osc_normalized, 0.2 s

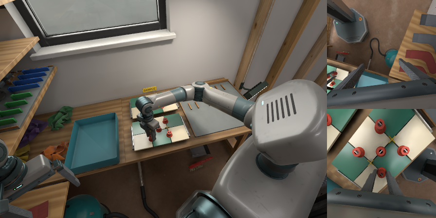R 561 36 68, 0 0 -100, -99 -11 0, 37. L 435 479 315, 0 0 -100, 0 100 0, 128. Base. Camera 88 289 817, 56 -43 -70, -65 -75 -6

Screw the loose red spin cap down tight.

[-0.003, -0.002, 0.071, 0.000, 0.000, 0.000, 0.43, 0.000, 0.000, 0.000, 0.000, 0.000, 0.000, -1.00, 0.000, 0.000, 0.000]
